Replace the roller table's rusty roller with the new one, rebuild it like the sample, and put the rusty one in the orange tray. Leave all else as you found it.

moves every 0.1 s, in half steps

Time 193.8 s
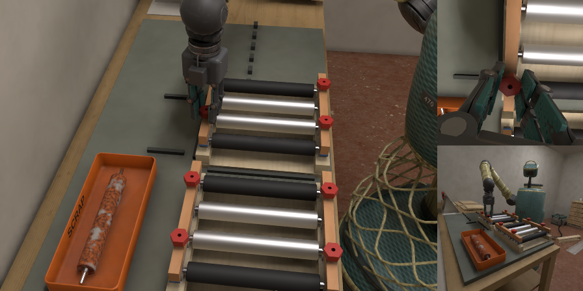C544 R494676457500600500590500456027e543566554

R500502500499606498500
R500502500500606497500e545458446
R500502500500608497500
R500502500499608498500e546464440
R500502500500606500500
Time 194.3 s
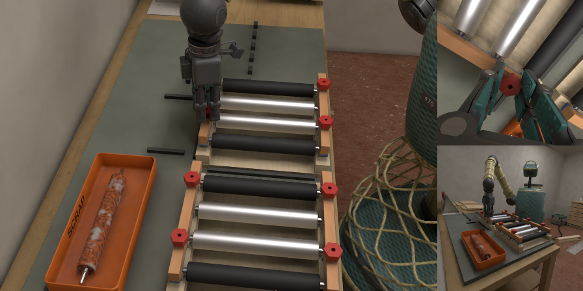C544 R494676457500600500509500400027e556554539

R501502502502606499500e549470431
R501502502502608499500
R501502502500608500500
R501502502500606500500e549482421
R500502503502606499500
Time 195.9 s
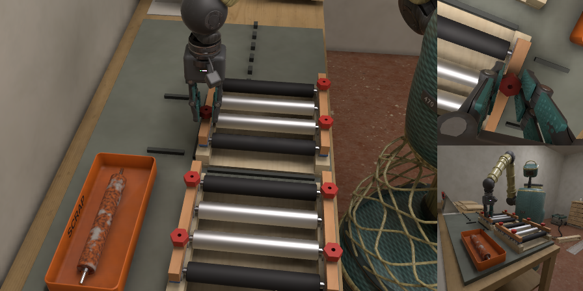C544 R494676457500600499400500506027e580546503

hold
hold
hold
R501500502500490500511
R500502503502478499500
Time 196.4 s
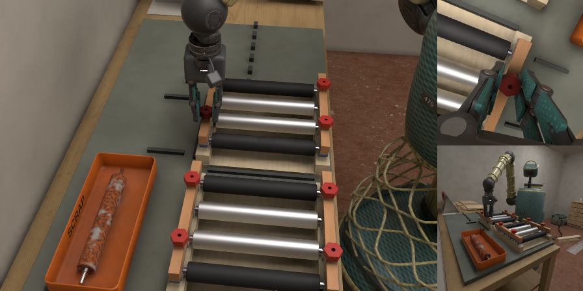C544 R494676457500600499400500502032e580546504

R500502503502462499500
R502502499500446500500
R502500499500422500500
R502500499500402500500e451508579
R500500500500392500500
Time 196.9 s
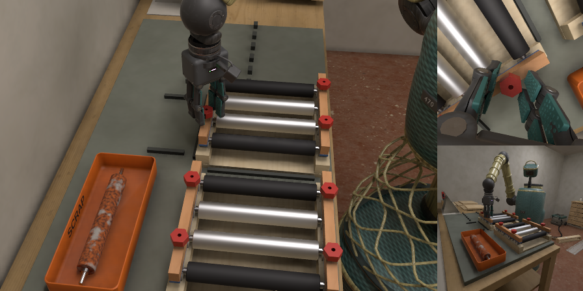C544 R494676457500600500422500437038e572547517

R500500500500390500500
R500498497498390501500e443524582
R500500497498390501500
R498500501500392500500e444536574
R500500500500392500500
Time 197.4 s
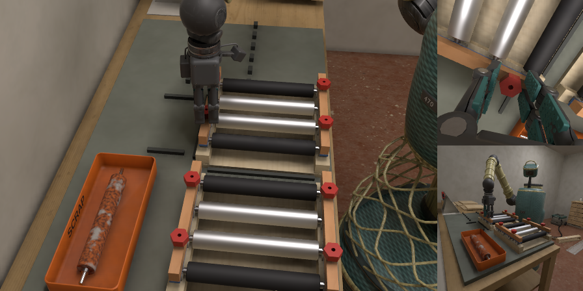C544 R494676457500600500516500401038e557554538

R502500499500392500500e447542567
R502500499500390500500
R500500500500390500500
R500500500500392500500e455550551
R502500499500392500500
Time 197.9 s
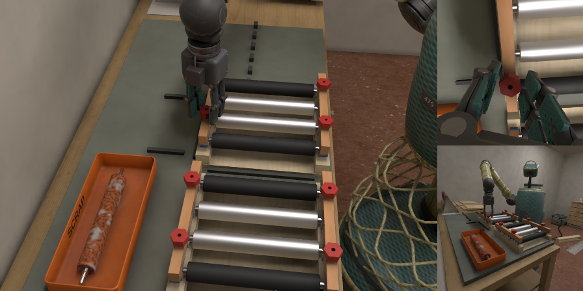C544 R494676457501600500593500464038e543566554

R500502500500392500500e458550542
R500500497500390500500
R502500499500390500500e465550534
R500500500500390500500
R500502500500392500500e469548529
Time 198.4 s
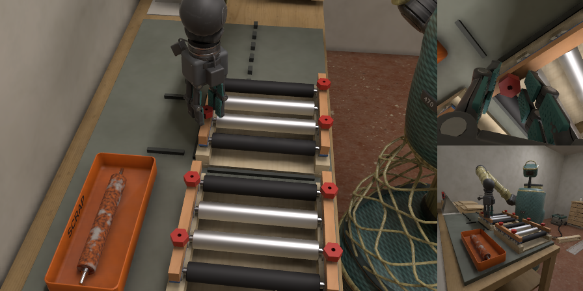C544 R494676457500600501578499562038e533579564

R500500497498392501500
R502500499498390501500e476544525
R500500500501392502500
R500502500500396500500e477542516
R502500499500406500500
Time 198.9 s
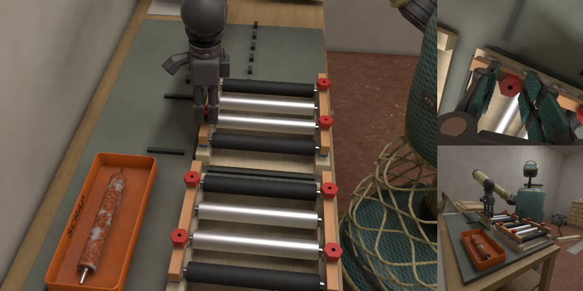C544 R494677457500600500489500599038e527591570

R500500500500418500500
R502500499500444500500e490522507
R500500497500470500485
R500500500500492500500
R500500500500508500500
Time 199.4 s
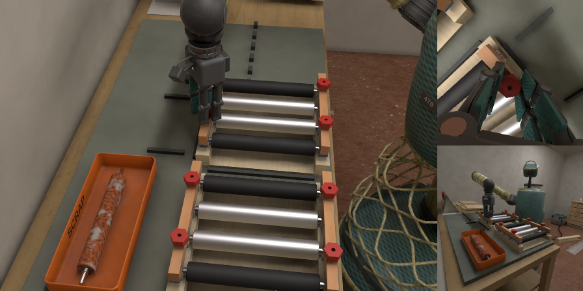C544 R494677457500600500456500590027e524596572

R502500499500526500500
R502500499500544500500e507486495
R502500499500570500495
R502500499500592500500e515468487
R502500499500604500500
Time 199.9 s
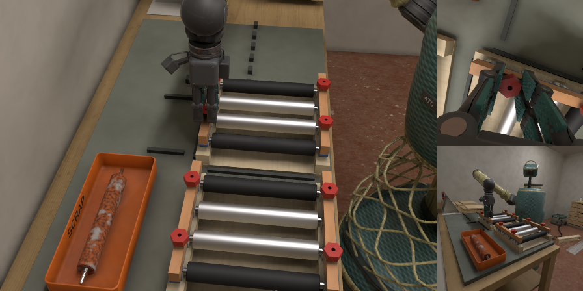C544 R494677457499600500516500599027e527590569

R502500499499608498500e522460482
R502500499499610498500
R502500499500610500500e525458477
R503500498500610500500
R503500498499610498500
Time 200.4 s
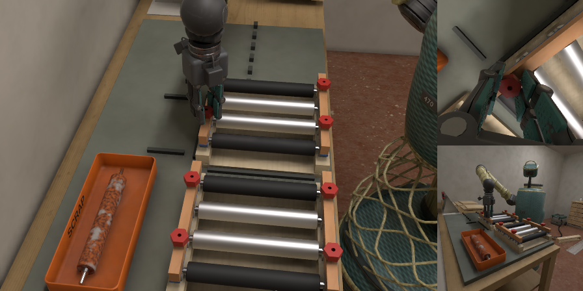C544 R494677457500600500593500536027e534578564

R503500498499608498500e531454468
R502500499500608500500
R500500497499610498500e536454460
R500500497499610498500
R500500497499610498500e540456452
